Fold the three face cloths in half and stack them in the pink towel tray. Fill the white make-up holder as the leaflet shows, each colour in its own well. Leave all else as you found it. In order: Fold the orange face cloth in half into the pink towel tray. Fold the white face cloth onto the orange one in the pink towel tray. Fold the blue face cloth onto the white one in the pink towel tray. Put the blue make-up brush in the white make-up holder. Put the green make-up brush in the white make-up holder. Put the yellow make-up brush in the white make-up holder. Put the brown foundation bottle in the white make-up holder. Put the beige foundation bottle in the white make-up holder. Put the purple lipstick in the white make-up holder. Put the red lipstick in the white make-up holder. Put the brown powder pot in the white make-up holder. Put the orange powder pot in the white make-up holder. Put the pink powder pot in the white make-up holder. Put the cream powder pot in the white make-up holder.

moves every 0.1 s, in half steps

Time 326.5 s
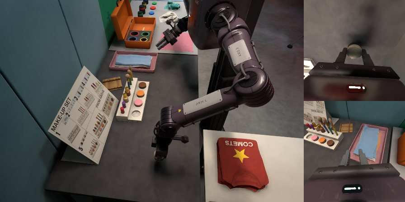C548 R500695550422557475470500595026e539608620 L497718371486599502486500401047e566604360

L465498585e456518503
L465496585e449520507
L469500586
L465498583
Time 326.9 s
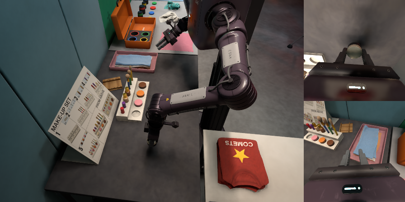C548 R500695550422557475470500595026e539608620 L489718390486599502486500401047e555608362

L465500585
L467500586
L465498585
L465498583
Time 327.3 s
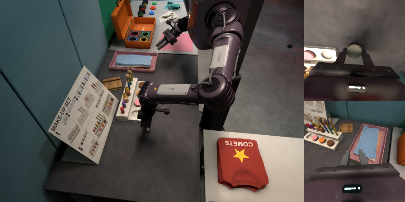C548 R500695550422557475470500595026e539608620 L481718409486599502486500401047e542615366

L465498583e432522535
L465498585e430520540
L465498583e432522546
L468500582e437524550
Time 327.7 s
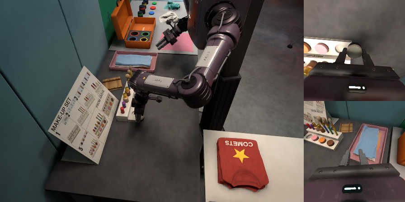C548 R500695550422557475470500595026e539608620 L473718428486599502486500401047e527620375

L471506573e443522552
L477514558
L486520533
L496524511
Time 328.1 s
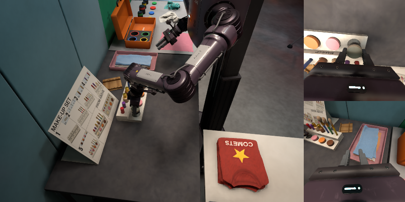C548 R500695551422557475470501595026e539608620 L467721441486599502486500401047e518624384

L503522499
L503518497
L503514499
L502508501
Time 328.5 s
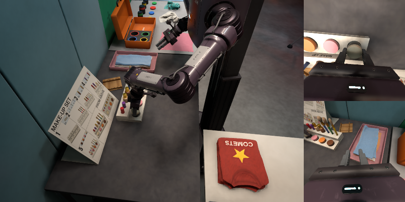C548 R500695550422557475470500595026e539608620 L467726441486599502486500401047e518626385

hold
hold
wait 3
L501500496
L502500494
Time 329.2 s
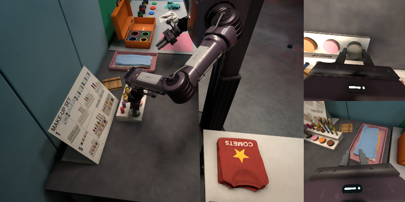C548 R500695551422557475470501595026e539608620 L467726441486599502486500401047e518626385

hold
hold
hold
L504500499
hold
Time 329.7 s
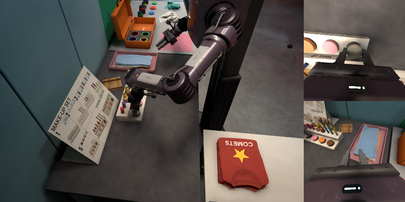C548 R500695551422557475470501595026e539608620 L467727440486599502486500401047e518626385

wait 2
L504500501
hold
L504500501
hold
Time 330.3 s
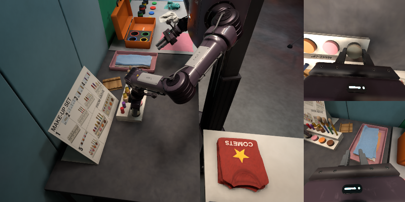C548 R500695551422557475470501595026e539608620 L468727441486599502486500401047e518627385

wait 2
L502498501
hold
L500500500
L501504498
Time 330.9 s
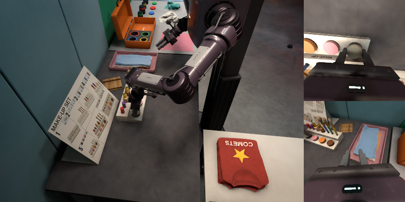C548 R500695551422557475470501595026e539608620 L467727441486599502486500401047e518627385

L503506499
L503506499
L503504499
hold
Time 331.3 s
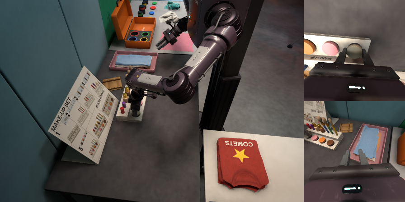C548 R500695551422557475470501595026e539608620 L467729441486599502486500401047e518627385

hold
L503502499
L503504499
L503504499
